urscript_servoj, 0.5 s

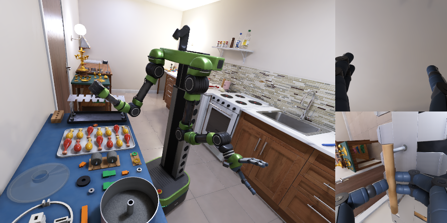R joints 3 22 110 82 107 48, 464 -440 222, -25 -65 -71, 25 67 -70, 7, tips 0 -11 127, 12 12 130, -12 12 130. L joints 78 -8 131 1 -69 -1, 192 731 190, 22 97 8, 2 8 -100, 126, tips 0 75 145, 12 -74 147, -12 -74 147. Torso joints 523. Base. Camera 864 795 652, -65 -66 -39, -75 65 15
servoj([0.0573, 0.3872, 1.9175, 1.4381, 1.8609, 0.8302]) # right
rq_move(242) # right
set_thumb([0.000, -0.011, 0.127]) # right
set_index([0.012, 0.012, 0.130]) # right
set_middle([-0.012, 0.012, 0.130]) # right
servoj([1.3649, -0.1378, 2.2867, 0.0141, -1.1980, -0.0115]) # left
rq_move(0) # left
set_thumb([0.000, 0.075, 0.145]) # left
set_index([0.012, -0.074, 0.147]) # left
set_middle([-0.012, -0.074, 0.147]) # left
set_torso([0.523])
set_base([0.000, 0.000, 0.0000])

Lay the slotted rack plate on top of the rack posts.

servoj([0.0850, 0.3941, 1.9497, 1.5323, 1.9251, 0.8240]) # right
rq_move(255) # right
set_thumb([0.000, 0.010, 0.112]) # right
set_index([0.012, -0.011, 0.112]) # right
set_middle([-0.012, -0.011, 0.112]) # right
set_base([0.000, 0.000, 0.0003])
